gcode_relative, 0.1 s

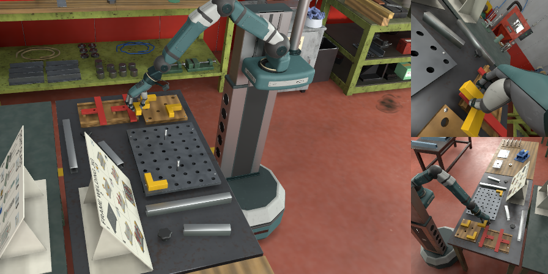R 23 -635 82, -8 0 -100, 4 -100 0, 18, tips 16 30 124, 24 64 125, 6 63 126. Base. Camera 1602 -996 1196, -72 33 -61, 34 94 10

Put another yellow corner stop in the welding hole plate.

G91 G1 X3.6 Y-8.6 Z2.3 A-0.1 B0.2 C0.6 S3.1
